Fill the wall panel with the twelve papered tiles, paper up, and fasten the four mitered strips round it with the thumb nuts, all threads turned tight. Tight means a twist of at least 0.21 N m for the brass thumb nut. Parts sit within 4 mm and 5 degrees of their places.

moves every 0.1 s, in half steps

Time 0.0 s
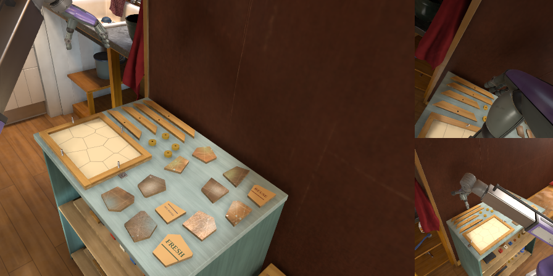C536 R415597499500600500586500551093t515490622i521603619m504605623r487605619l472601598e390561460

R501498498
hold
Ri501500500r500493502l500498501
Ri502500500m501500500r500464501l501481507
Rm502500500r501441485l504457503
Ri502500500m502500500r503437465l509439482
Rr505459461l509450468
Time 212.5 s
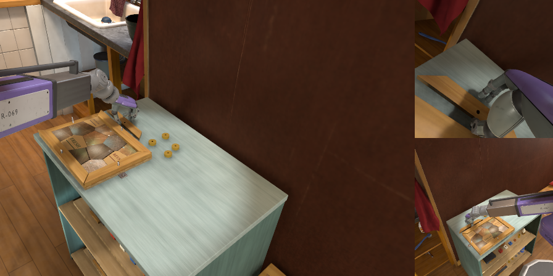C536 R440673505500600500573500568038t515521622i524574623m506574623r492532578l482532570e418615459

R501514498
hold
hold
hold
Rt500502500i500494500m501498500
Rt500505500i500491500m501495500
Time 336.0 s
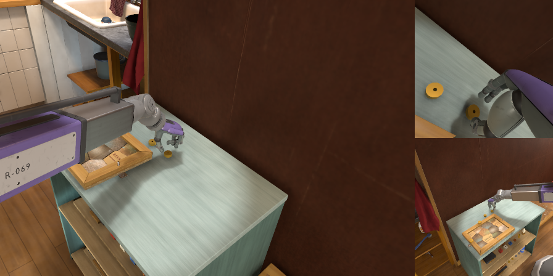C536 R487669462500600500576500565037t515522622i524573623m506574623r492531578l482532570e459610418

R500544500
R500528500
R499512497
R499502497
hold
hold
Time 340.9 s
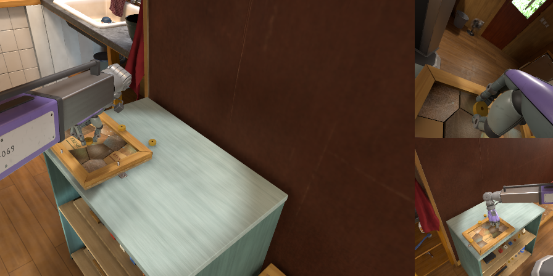C536 R421658449500600501412501453020t515528622i524561623m507564623r492528564l483531556e439603440

R432500486497414501500
R436498488498418499500
R440500487498424499500
R451502488498436499500
R461510490500450500500
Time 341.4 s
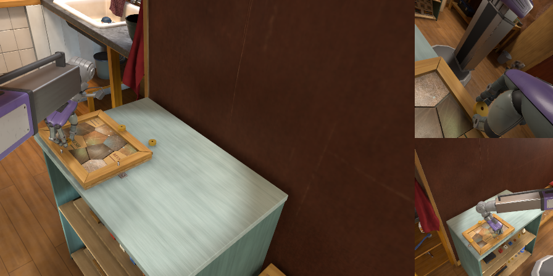C536 R406658446500600501460500408020t515528622i524561623m507564623r492528564l483531556e414603448

R471518492500464500500
R481520494500478500500
R493510497498490499500
Rt504520493
R502498501500500500500
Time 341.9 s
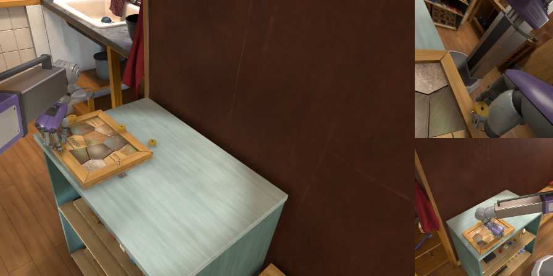C536 R402662445500600500477500403020t515528622i524561623m507564623r492528564l483531556e406606448

hold
hold
R501500498
R503504499
R503506499
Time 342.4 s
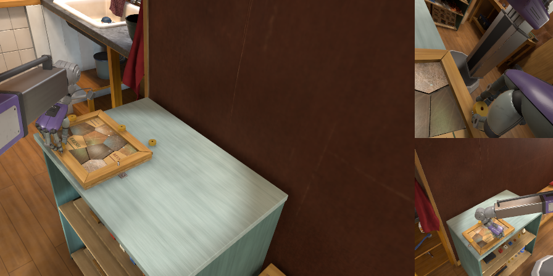C536 R402663445500600500477500403020t515527622i524562623m507563623r492528564l483531556e406607448

R503506499
R501506498
R501506498
R501506498
R501506498
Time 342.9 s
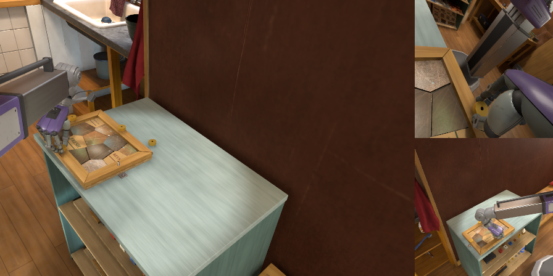C536 R402665445500600500477500403020t515527622i524562623m507563623r492528564l483531556e406608448

R501506498
R499504497
R501502498
hold
hold
R499500497502548501500t502518493i498493498m499491496
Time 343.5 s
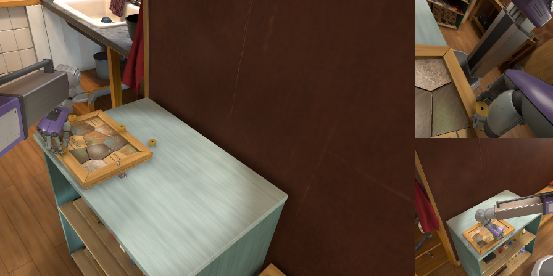C536 R402666445500600500475500403020t516528622i524562623m507563623r492528564l483531556e406610448

R499500497502598501500t502517494i498494498m499492496
R499498497500626500500t502516495i498495499m499493497
R498498499499630502500t502515495
R496498498501630503500t502514496i499494499
R496498498501630503500m500493498
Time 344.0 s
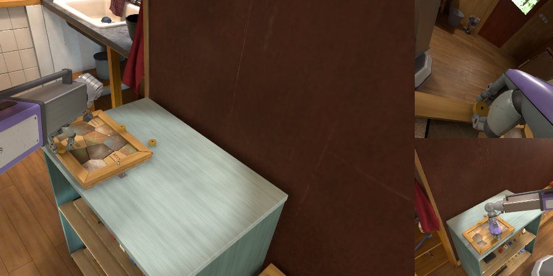C536 R402666445500600500404500473021t516527622i523562623m506564623r492528564l483531556e424609434

R497498501502630501500t501514496m500494498
R497498501502632501500t501514496i500495499
R499498502502630501500t501514496
R499498502502628501500i499496499
R499498502503620499500
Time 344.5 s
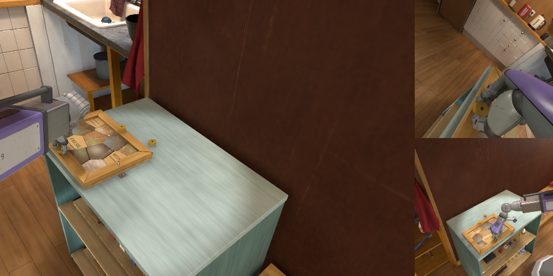C536 R401666446500600498433501574021t515527622i524562623m506563623r492528564l483531556e422608407

R500498500503610499500
R502498501503602499500
R502498501503596499500
R500498500503592497500
R502498501502592496500
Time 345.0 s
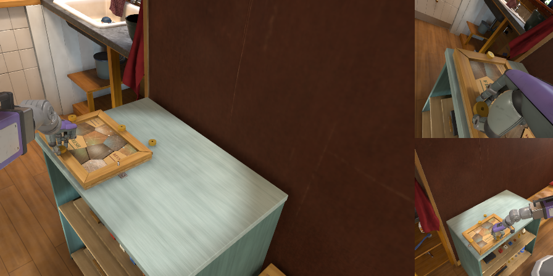C536 R401666446499600500510501599021t514527622i524562623m506564623r492528564l483531556e406607394

R502498501501598498500
R504498502501604498500
R504498502501616498500
R504498502499624497500
R504498500499628497500
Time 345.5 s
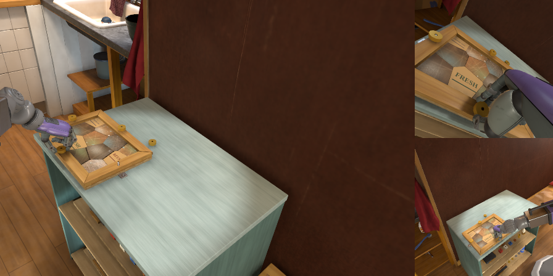C536 R402666446498600501587501549021t514527622i523562623m506564623r492528564l483531556e388608403

R504498500499628497500
R503498497499632497500
R503498497496630498500
R503498497496630500500
R502498496497630501500
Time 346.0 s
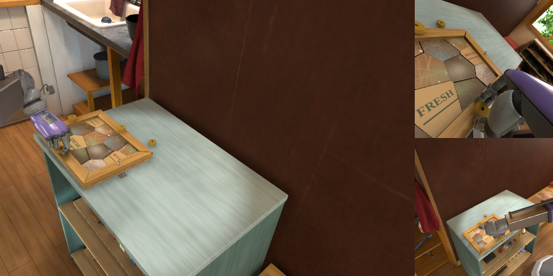C536 R402666446500600502583501444021t514527622i524562623m506564623r492528564l483531556e382609431

R502498496497630501500
R502496496497618501500
R501496498497576503500
R501496498497530501500
R499496497497506501500
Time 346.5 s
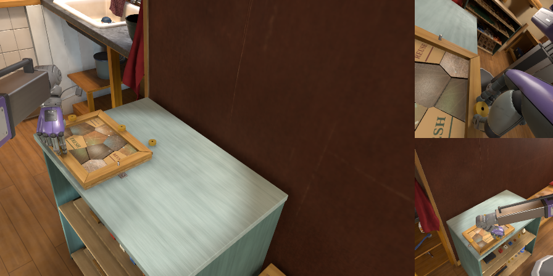C536 R403666446500600501530501405020t514528622i523562623m506564623r492528564l483531556e393609446

hold
Rt503512496
R498498499t501506499i500498500m500497499r500500499
R496498498500498500500t499500500i500501500m500501500r499500500
Rt499499500r499500500
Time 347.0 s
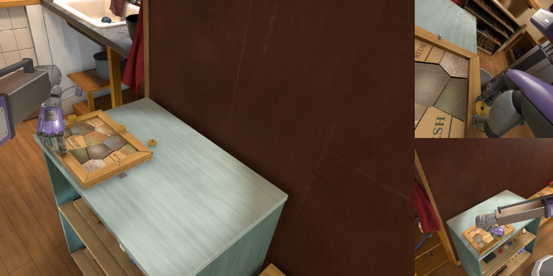C536 R402666446500600500531500405023t514527622i524563623m506565623r492528564l483531556e393610446

R498498499502498501500m500501500r500500499
R498498499502466501500t500499500i500501500m500501500r501500500
R500498500500420500500t500498500m500502500
R501498498501382498500t500495500i499506500m500506500r500500501l500500501
R501498498501370498500t500496500i499511500r499500503l500500506
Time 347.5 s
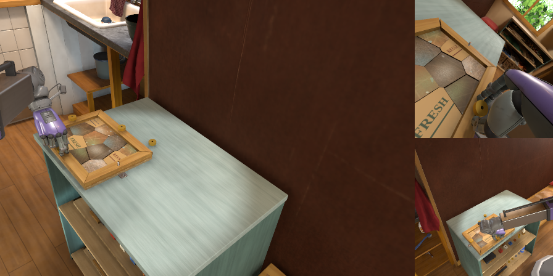C536 R402666446499600501576501435031t514523622i524568624m506570623r493528565l483531557e385609439

R501496498501368498500t501498500i500512500r499502507l499500505
R500496500501366498500t501501500i500503500r499501507l499501509
R501496498501368498500i500497500l500500504
R501498498503366499500m500499500r499502506l500501505
R501498498503366499500
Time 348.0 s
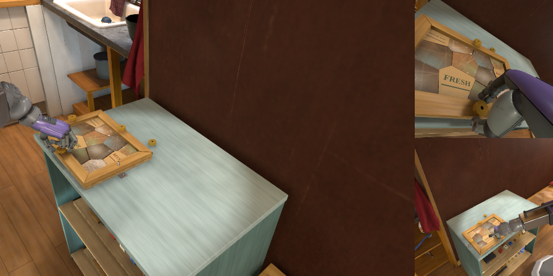C536 R402666446499600499591501541034t515523622i523572624m506572623r491530575l482531566e383608411

R501498498503366499500r500501503
R501496498503374499500r500501502l500501502
R501496498502386501500l500500504
R501496498502398501500
R503498499504404502500
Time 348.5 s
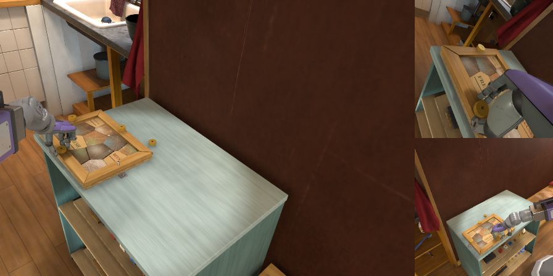C536 R401666446500600499517501599033t515523622i523571624m506571623r491532578l482532570e401607395

R504498500504408502500
R504498500504408502500
R503496499502400501500
R503496499502390501500
R502498501501380503500
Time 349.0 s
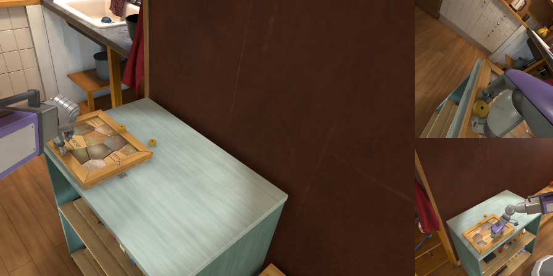C536 R402666446501600500437501578033t515523622i523571624m506571623r491532578l482532570e418608400

R502498501499374502500
R502496501499368502500
R501496498499368502500
R503498499499368502500
R503498499498368499500
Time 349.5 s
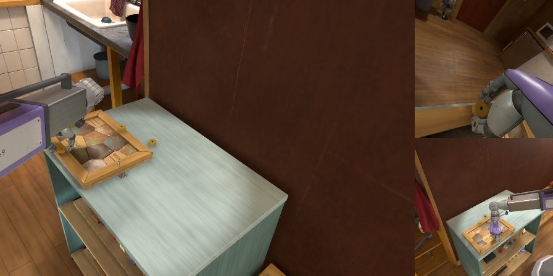C536 R402666446500600501402501478033t515523622i523571624m506571623r491532578l482532570e426609427

R503498499498366499500
R501498498498368499500
R503496499498368499500
R503496499498370499500
R500496500496404498500
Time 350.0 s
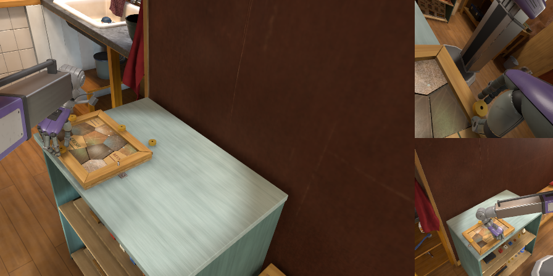C536 R402666446499600501475501403033t515523622i523571624m506571623r491532578l482532570e409609447

R498498499496452498500
R501498498
hold
hold
Rt500503500i501492500m500496500
Rt500505500i501490499m500494500
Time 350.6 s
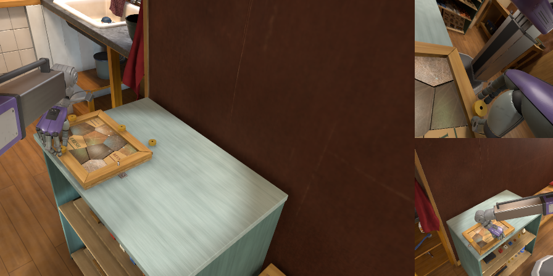C536 R402665446500600500487500401032t515524622i523570624m506571623r491532578l482532570e403609449

R501498498501502498500t500505500i500490499m500494500
Rt500505500i500497500m500494500
R500498500500502500500t500500499m500494500
R500498500500510500500m500496500
R500500500502552501500t501506498i499495499m500497498r500499499
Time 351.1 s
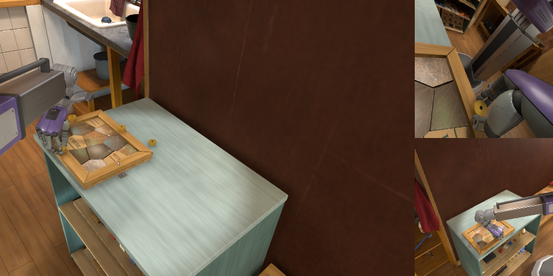C536 R402665446500600500484500401023t515526622i524565623m506564624r491532578l482532570e404609449

R500500500502596501500t501511497i499493498m500495497r500499496l501500497
R503498499502624501500t501514496i498491498m500493496l502499496
R501498498501630503500t502513497r500499496
R501498498501634503500r500499496l502500496
R500496500501632503500r500499496l501499496
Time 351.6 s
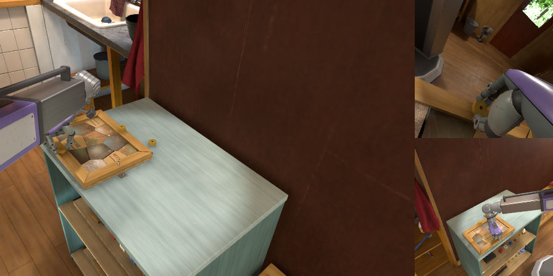C536 R401666446501600500410501457020t514528622i524563623m506563623r491531575l483531566e423609436

R500496500501632503500m500494498r500499496
R501498498502634501500t503513496r500499496l501499496
R501498498502634501500
R501498498502632501500m499495498r500499496l501500497
R501498498504624502500t504514496r500499496
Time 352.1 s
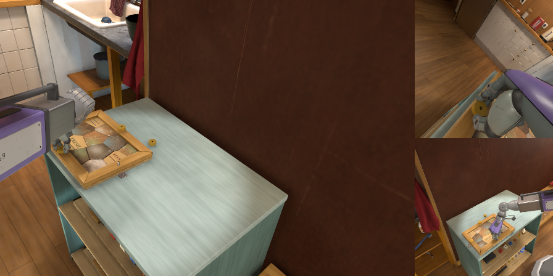C536 R402666446501600499422501563020t514527622i524563623m507563623r492529570l484530560e423608408

R501498498504616500500
R501496498503606499500r500500496l500501499
R501496498503598499500
R499498497503592499500
R499498497503594499500r500500497l500501499
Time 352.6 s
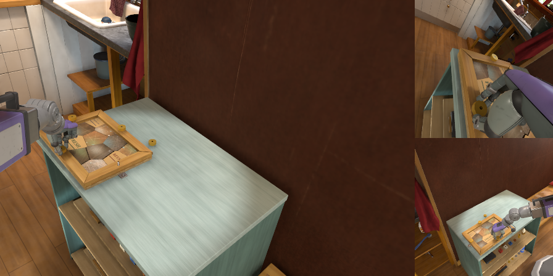C536 R402666446500600499500501600020t514528622i524564623m506563623r492529566l483531558e407607395

R500498500503598499500
R500496500503604499500
R500496500501616498500
R500498500501624498500
R500496500501630498500
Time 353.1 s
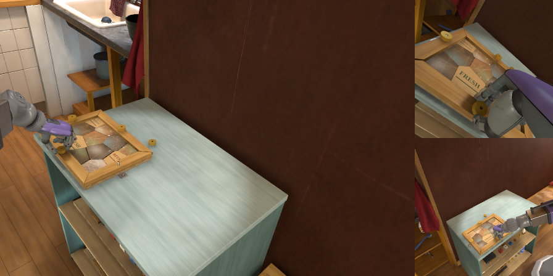C536 R402666446499600500580501560020t514528622i524564623m506563623r492529564l483531556e388608402

R500496500501632498500
R500496500498632499500
R500496500498634499500
R500496500498634499500m500495499r500500498
R500496500498634499500
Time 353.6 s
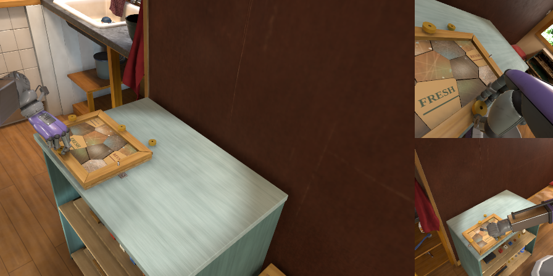C536 R402666446500600501589501454020t514528622i524564623m506563623r492529564l483531556e381609430

R500496500497632501500
R500496500497618501500
R503496499497578501500
R503496499
hold
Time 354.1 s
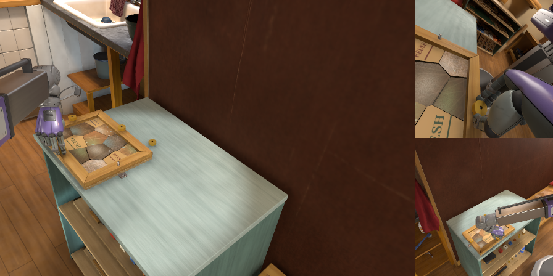C536 R402666446500600500530500405020t514528622i524564623m506563624r492529564l483531556e393610446

hold
Rt503509498i499493499m500496499r500500499
Rt501503500i500498500m500499500r500500499
R502496501500498500500t500499500i500501500m500501500r499500500
R502498501500490500500r499500500
R502498501502448501500i500501500m500501500r500500499
R501498498502402501500t500499500i500502500m500501500r501500500
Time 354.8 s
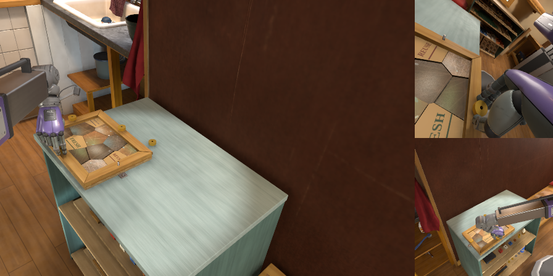C536 R402666446500600500542500409024t514527622i524566623m506566624r492529564l483531556e391609445

R501498498501376498500t500497500i500505500m500503500l500500501
R500498500501370498500t501495500i500509500m500508499r500500503l500500504
R500498500501370498500i500507500r499502506l500500506
R501496498501370498500i500503500m501504499r499501509l500500509
R501498498501368498500t501500500i500499499m501500499r499501505l500499507
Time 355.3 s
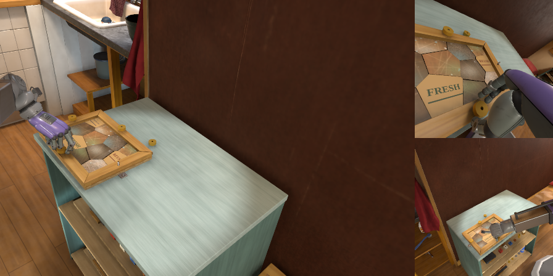C536 R402666446500600500600500495036t515522622i524574624m506573623r492530570l482531562e380609420

R501498498503368499500t500501500i500497499r499501503l500501507
R499498497502368501500m500499500r500501503l500501506
R500498496502370501500r500501503l500502505
R501498498502382501500r500501503l500501502
R501496498504394502500l500501502
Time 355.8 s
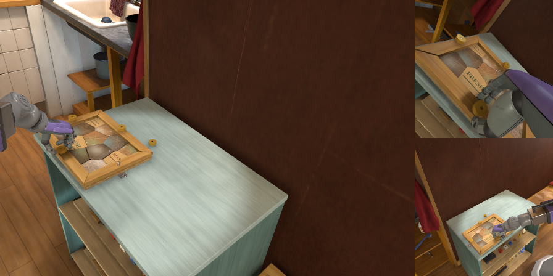C536 R402666446501600499549501587033t515523622i524571623m506572623r492531577l482532569e395607397

R501498498503402503500r500500501
R503498499501406503500
R504498500501408503500
R502498501501406503500
R500498500501400503500
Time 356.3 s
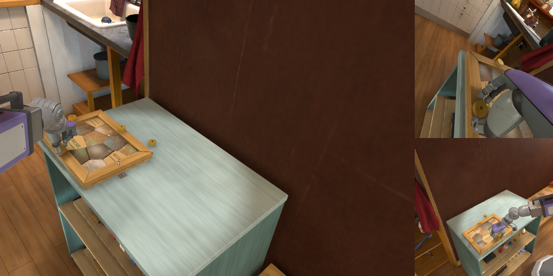C536 R402666446501600499471501596033t515523622i524571623m506572623r492531578l481532570e413607396

R500496500501394503500
R500496500500382504500
R500496500498374504500
R500498500498368504500
R503498499497370501500
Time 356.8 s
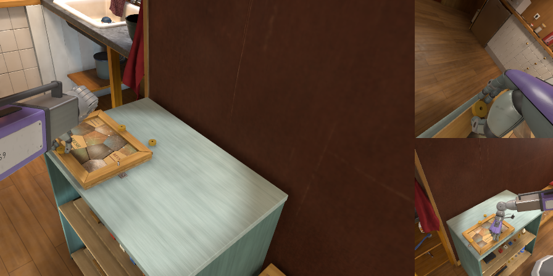C536 R401666446501600501404501527033t515523622i524571623m506572623r492531578l481532570e426608417

R503496499497368501500
R503496499497368501500
R501498498496368500500
R501496498496368500500
R500496500496368498500
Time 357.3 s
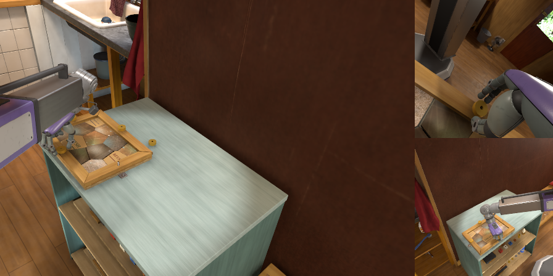C536 R402666446500600502434501425033t515523622i524571623m506572623r492531578l481532570e416609443

R500496500496376498500
R498496499496418498500
hold
R501498498498494499500
hold
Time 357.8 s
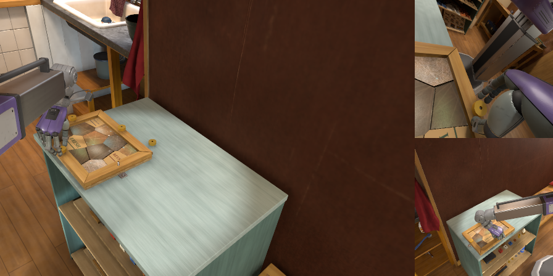C536 R402665446500600500487500401033t515523622i524571623m506572623r492531578l481532570e403609449

hold
Rt500503500i500498500m500496500
R501498498500502500500t500505500i500496500m500495500
Rm500495500
R501498498502502501500t500504500i500496500m500495500
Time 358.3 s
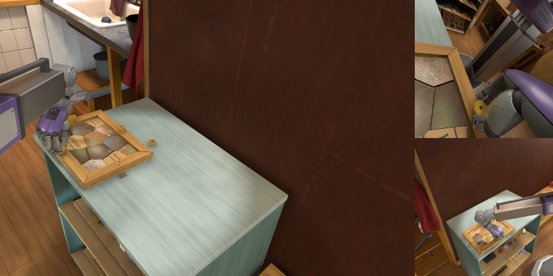C536 R402665446500600500486500401025t515527622i524568623m506567623r492531578l481532570e403609449

R501498498502502501500t500504500i500496500m500495500
R501498498500512500500t500499500i500496500m500497500
R501500498500552500500t500503499i499500500m500498499
R501500498500596500500t501508497i499498499m500497498r500499498l501500498
R501498498500624500500t502513496i499496499m500495498r500499496l502499496
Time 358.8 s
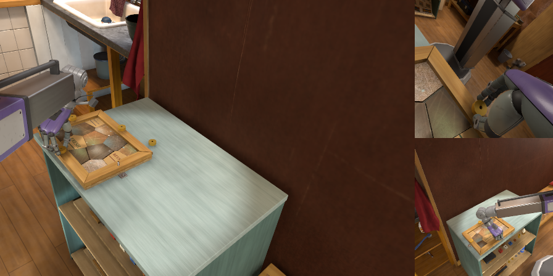C536 R402666446501600500446501416022t514528622i524566623m506565623r492531577l482532570e411609447

R501498498501630503500t503513496i499495499
R501496498501634503500m500495498r500499496l502499496
R499496497501632503500r500499496l502499496
R499496497502634501500r500499496
R499496497502632501500r500499496l501499496
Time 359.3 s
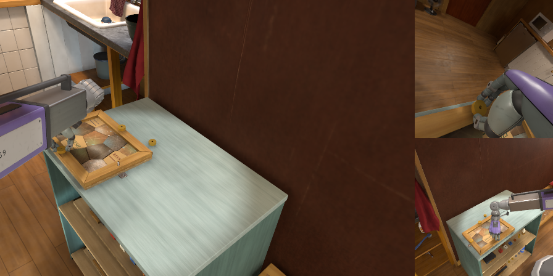C536 R402666446501600499401501512021t514529622i523565623m507563622r492530572l484530563e426609426

R499496497502634501500m499496499r500499496l501499496
R499496497502632501500
R499496497504624500500t504512497r500499496l500500498
R499496497504616500500
R499496497504606500500m500497499r500499496l500501499
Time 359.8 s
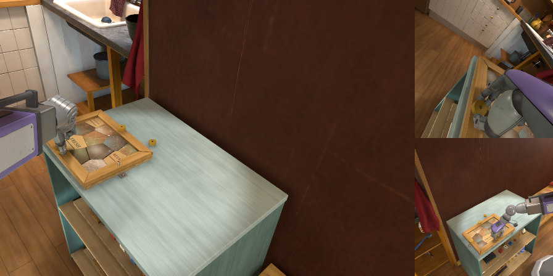C536 R402666446500600499461501592021t514529622i523565623m506563622r492528568l484530559e417608400

R498496499503598499500
R498496499503592499500
R498498499501594498500r500500497l500501499
R498496499503598499500
R499496502503604499500
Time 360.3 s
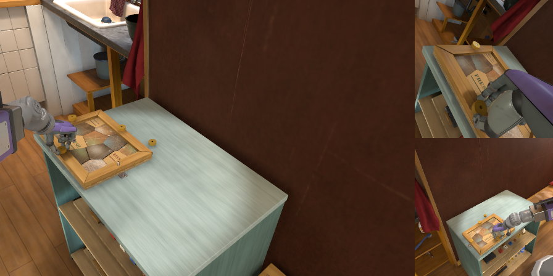C536 R402666446499600499541501591021t514529622i523565623m506564623r492528565l483531557e400607395

R499496502501614498500
R499496502501624498500
R499496502501632498500
R502496501499632497500
R502496501499632497500
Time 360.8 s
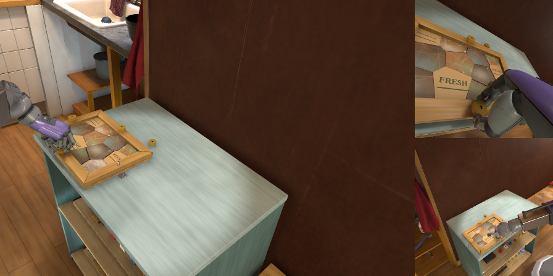C536 R402666445499600501600501508021t514529622i523565623m506564623r492528565l483531556e382608412

R502496501498632499500
R502496501498632499500
R502496501498632499500
R500496500498632499500
R503496499497620501500
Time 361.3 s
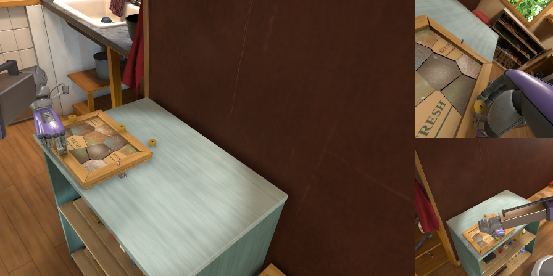C536 R401666446500600502551501414021t514529622i523566623m506564623r492528565l483531556e386609440

R503496499497578501500
R503496499497532501500
hold
hold
Rt503508498i500496499m500497499r500501499
R503496499500498500500t501502500i500499500m500499500r500500499
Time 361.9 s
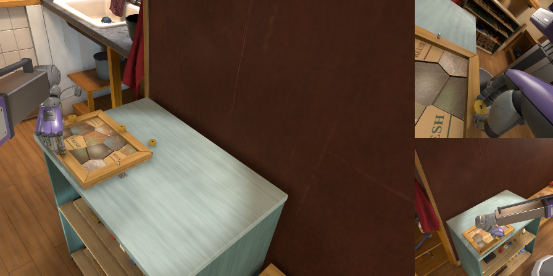C536 R402666446500600500530500405021t514529622i524566623m506564623r492528564l483531556e393610446

Rt500499500i500501500m500501500r500499500
R503496499500488500500r500499500
R503498499500448500500t500499500i500501500m500501500
R501498498500402500500i500502500m500501500
R501498498500376500500t500497500i500504500m500503500
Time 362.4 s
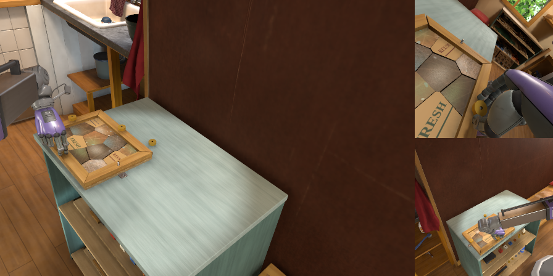C536 R402666446499600500567500426025t514527622i524568623m506567623r493527565l483531557e387609441

R500498500501370498500t501496500i500504500m500506500r499501504l500500502
R500498500501368498500r499501505l500499506
R501496498501368498500r499503509l499500506
R501498498503366499500m501501500l499501509
R501498498502366501500r500501504l500501506
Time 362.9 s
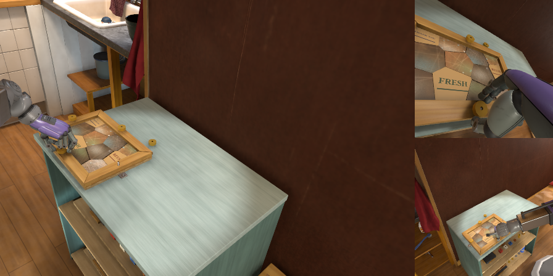C536 R402666446500600499596500529034t515523622i524571623m506572623r491530574l482531565e382609414

R501498498502366501500r500501505l500501507
R501498498502370501500r500501503
R501498498504380500500l500501502
R501496498504394502500r500501501l500501502
R501496498502402501500
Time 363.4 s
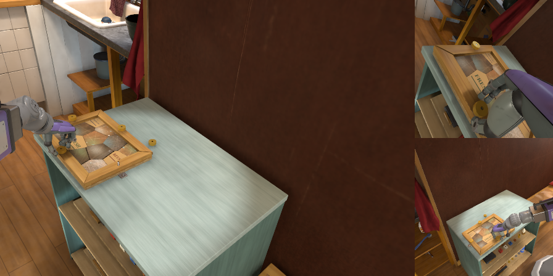C536 R401666446500600499526501596034t515523622i524571623m507572623r492531578l482532569e399608395

R503496499502406501500
R503498499502408501500
R503498499501406503500
R500498500501400503500
R500496500501390503500
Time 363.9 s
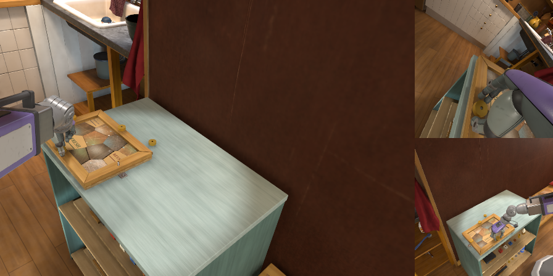C536 R402666446502600500447501585034t515523622i524571623m507572623r492532579l482532570e416608399

R500496500500382504500
R500496500498374504500
R502498501499370502500
R503498499499368502500
R503496499497368501500
